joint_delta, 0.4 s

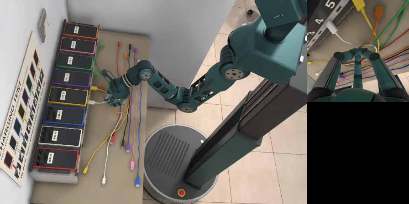R joints -14 7 124 27 -82 156, 459 164 55, 18 19 -97, -67 -70 -26, 0, tips 0 -7 154, 6 3 156, -7 4 155. Torso joints 663. Base. Camera 205 733 1228, 7 -49 -87, -89 -41 17

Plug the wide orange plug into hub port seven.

R500509510499483509500t500511495i485492491m514492491 B500500500
